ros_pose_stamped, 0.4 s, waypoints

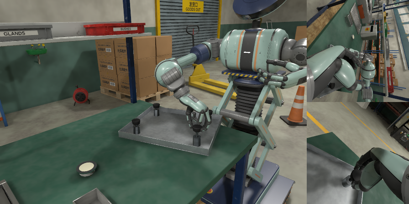R 584 25 85, 0 1 -100, -23 97 0, 30, tips 14 24 124, 24 68 125, 7 70 125, -10 43 56. L 419 193 311, 0 -97 26, -85 14 51, 43, tips 15 -18 124, 24 -76 126, 6 -76 126, -10 -40 66. Camera 1222 445 459, -65 -68 -33, -71 70 -4
right_pose: {position: {x: 0.5840, y: 0.0251, z: 0.0850}, orientation: {x: -0.116, y: 0.993, z: 0.003, w: 0.001}}
right_gripper: {position: 0.0298}
right_thumb: {thumb_x: 0.0140, thumb_y: 0.0240, thumb_z: 0.1240}
right_index: {index_x: 0.0235, index_y: 0.0680, index_z: 0.1253}
right_middle: {middle_x: 0.0067, middle_y: 0.0697, middle_z: 0.1255}
right_ring: {ring_x: -0.0101, ring_y: 0.0430, ring_z: 0.0558}
left_pose: {position: {x: 0.4194, y: 0.1927, z: 0.3105}, orientation: {x: 0.532, y: -0.295, z: 0.383, w: 0.696}}
left_gripper: {position: 0.0432}
left_thumb: {thumb_x: 0.0147, thumb_y: -0.0176, thumb_z: 0.1243}
left_index: {index_x: 0.0236, index_y: -0.0757, index_z: 0.1256}
left_middle: {middle_x: 0.0062, middle_y: -0.0759, middle_z: 0.1255}
left_ring: {ring_x: -0.0100, ring_y: -0.0402, ring_z: 0.0659}

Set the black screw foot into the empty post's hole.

right_pose: {position: {x: 0.5838, y: 0.0260, z: 0.0802}, orientation: {x: -0.116, y: 0.993, z: 0.002, w: 0.001}}
right_gripper: {position: 0.0150}
right_thumb: {thumb_x: 0.0170, thumb_y: 0.0440, thumb_z: 0.1179}
right_index: {index_x: 0.0218, index_y: 0.0572, index_z: 0.1224}
right_middle: {middle_x: 0.0065, middle_y: 0.0592, middle_z: 0.1222}
right_ring: {ring_x: -0.0100, ring_y: 0.0426, ring_z: 0.0561}
left_pose: {position: {x: 0.4196, y: 0.1927, z: 0.3104}, orientation: {x: 0.531, y: -0.295, z: 0.382, w: 0.696}}
left_thumb: {thumb_x: 0.0147, thumb_y: -0.0171, thumb_z: 0.1243}
left_index: {index_x: 0.0236, index_y: -0.0758, index_z: 0.1256}
left_middle: {middle_x: 0.0061, middle_y: -0.0765, middle_z: 0.1255}
